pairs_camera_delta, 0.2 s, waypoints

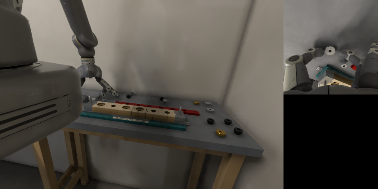R -252 21 657, -2 94 35, 91 -13 39, 38, tips 0 -32 158, 30 123 159, 0 29 160, -30 122 159. Base. Camera 268, 5 -94 -33

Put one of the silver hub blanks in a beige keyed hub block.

position x=+0 y=+2 z=+1 rotation rx=+0.1 ry=+0.0 rz=+0.0 grip=-12 thumb thumb_x=+0 thumb_y=+8 thumb_z=-1 index index_x=+0 index_y=+2 index_z=-2 middle middle_x=+0 middle_y=-8 middle_z=+0 ring ring_x=+0 ring_y=+3 ring_z=-3 | base forward=+0 left=+0 turn_left=+0.0
